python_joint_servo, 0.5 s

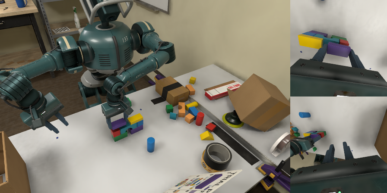R joints 97 65 -73 85 110 -109 17, 449 -361 239, -5 31 -95, 16 -93 -31, 28. L joints 99 -11 -99 70 104 -84 80, 413 -138 101, -3 1 -100, 0 -100 -1, 67. Torso joints 260. Base. Camera 999 -353 744, -67 41 -63, 52 85 0
right.servo_j([1.686, 1.142, -1.273, 1.486, 1.920, -1.897, 0.302])
right.gripper.move(0.028)
left.servo_j([1.730, -0.190, -1.722, 1.229, 1.808, -1.465, 1.395])
left.gripper.move(0.067)
torso.move(0.260)
base.move(0.000, 0.000, 0.000)

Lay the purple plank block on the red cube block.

left.servo_j([1.709, -0.193, -1.754, 1.223, 1.813, -1.435, 1.385])
left.gripper.move(0.058)
